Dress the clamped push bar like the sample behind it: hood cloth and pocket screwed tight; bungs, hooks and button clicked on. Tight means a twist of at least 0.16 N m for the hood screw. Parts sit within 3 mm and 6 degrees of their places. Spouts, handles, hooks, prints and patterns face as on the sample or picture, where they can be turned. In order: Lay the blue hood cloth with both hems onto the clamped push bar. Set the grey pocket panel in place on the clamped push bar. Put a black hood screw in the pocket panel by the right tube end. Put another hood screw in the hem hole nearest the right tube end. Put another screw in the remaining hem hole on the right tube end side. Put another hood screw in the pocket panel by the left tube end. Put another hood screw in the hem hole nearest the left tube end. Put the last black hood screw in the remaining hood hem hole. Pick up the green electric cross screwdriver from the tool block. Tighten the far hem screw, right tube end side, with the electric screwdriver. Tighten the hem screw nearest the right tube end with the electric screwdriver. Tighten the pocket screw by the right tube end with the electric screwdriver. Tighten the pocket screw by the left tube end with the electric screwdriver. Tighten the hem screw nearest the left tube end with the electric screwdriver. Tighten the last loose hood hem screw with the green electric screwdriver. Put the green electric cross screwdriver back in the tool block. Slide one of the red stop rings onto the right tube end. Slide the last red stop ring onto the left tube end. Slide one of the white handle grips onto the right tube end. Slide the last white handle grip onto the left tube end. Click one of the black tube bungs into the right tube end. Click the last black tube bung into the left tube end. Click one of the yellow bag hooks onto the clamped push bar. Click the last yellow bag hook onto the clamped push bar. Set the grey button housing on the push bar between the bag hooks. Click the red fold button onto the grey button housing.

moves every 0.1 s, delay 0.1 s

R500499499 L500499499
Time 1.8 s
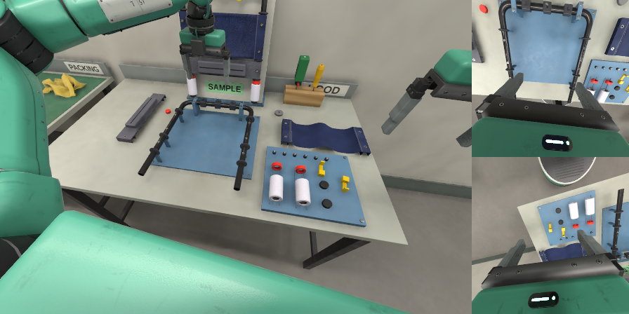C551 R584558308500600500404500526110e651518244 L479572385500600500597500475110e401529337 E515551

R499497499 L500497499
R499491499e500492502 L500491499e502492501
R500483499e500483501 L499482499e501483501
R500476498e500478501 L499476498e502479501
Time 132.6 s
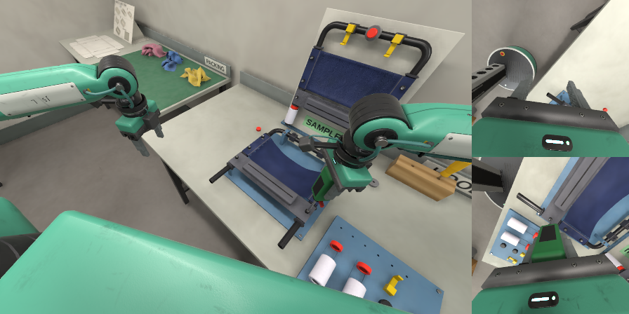C551 R558604307501600500499500600042e645542274 L437605346500600500526500597072e356548301 E515551

hold
hold
hold
R500504499
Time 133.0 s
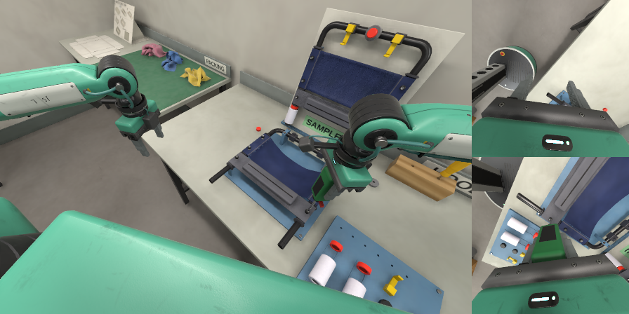C551 R558604307501600500499500600042e645542274 L437605346500600500526500597072e356548301 E515551

hold
hold
hold
R501504498
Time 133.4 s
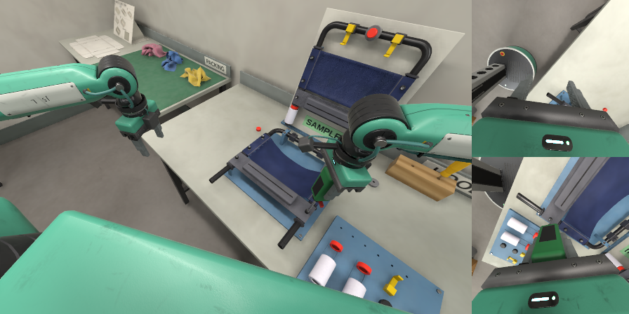C551 R558605307501600500499500600042e645542274 L437605346500600500526500597072e356548301 E515551

hold
hold
hold
hold
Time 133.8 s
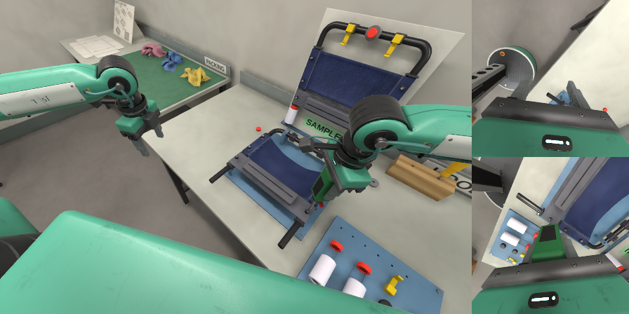C551 R558605306501600500499500600042e645542274 L437605346500600500526500597072e356548301 E515551

hold
hold
hold
R500503499
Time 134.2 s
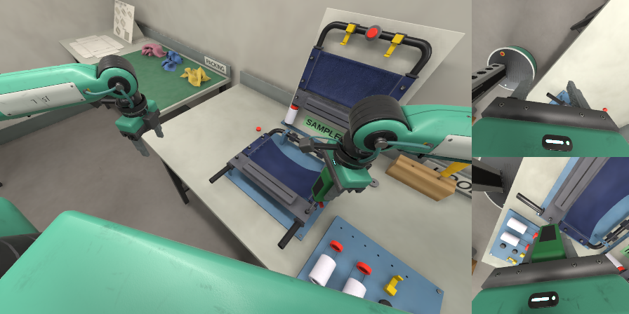C551 R558605306501600500499500600042e645542274 L437605346500600500526500597072e356548301 E515551

hold
hold
hold
hold
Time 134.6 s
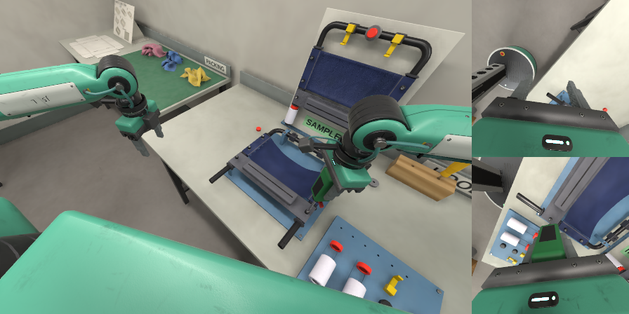C551 R558605306501600500499500600042e645542274 L437605346500600500526500597072e356548300 E515551

R500504499
hold
hold
R501504498
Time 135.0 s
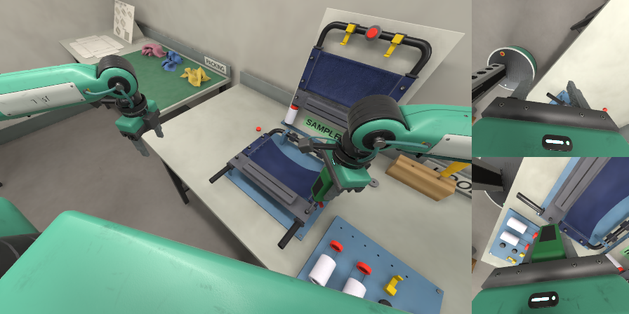C551 R558605307501600500498500600042e645542274 L437605346500600500526500597072e356548301 E515551

hold
hold
hold
hold
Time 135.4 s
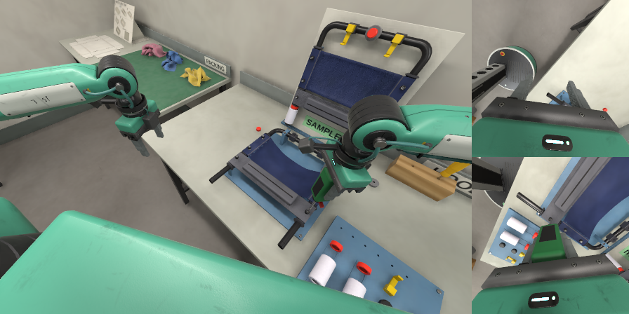C551 R558605306501600500497500600042e645542274 L437605346500600500526500597072e356548301 E515551

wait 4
R500505499
hold
hold
R500497498500501501500
R499489500500500501500
R490480508
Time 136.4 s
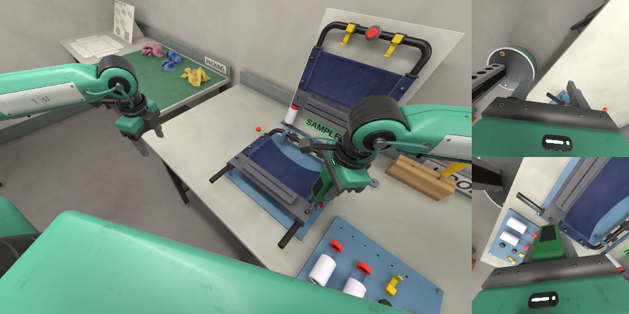C551 R558605306501600500497500600042e645542274 L437605345500600500526500597072e356548300 E515551

R480473518e482483520
R471483527e472487531
R465493534e466495537
R464498537e463498537
